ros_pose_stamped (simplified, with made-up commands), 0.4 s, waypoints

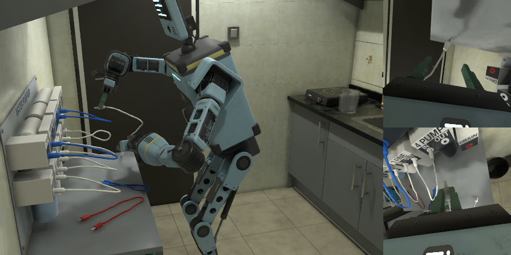R 499 -44 1067, 43 31 -85, 0 -94 -34, 14. L 398 6 870, 19 -89 -40, 98 18 8, 75. Base. Camera 522 1756 1532, -23 -92 -31, -97 25 -1
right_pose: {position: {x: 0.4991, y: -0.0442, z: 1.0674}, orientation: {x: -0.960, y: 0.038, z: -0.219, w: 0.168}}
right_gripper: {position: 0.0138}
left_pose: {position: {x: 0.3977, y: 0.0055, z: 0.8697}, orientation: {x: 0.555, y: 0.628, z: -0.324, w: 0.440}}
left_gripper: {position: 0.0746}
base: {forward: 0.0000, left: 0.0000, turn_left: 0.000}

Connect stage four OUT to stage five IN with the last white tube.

right_pose: {position: {x: 0.4991, y: -0.0443, z: 1.0676}, orientation: {x: -0.960, y: 0.038, z: -0.219, w: 0.168}}
right_gripper: {position: 0.0000}
left_pose: {position: {x: 0.4054, y: -0.0814, z: 0.8135}, orientation: {x: 0.590, y: 0.565, z: -0.261, w: 0.514}}
left_gripper: {position: 0.0384}
base: {forward: -0.0001, left: 0.0000, turn_left: 0.000}
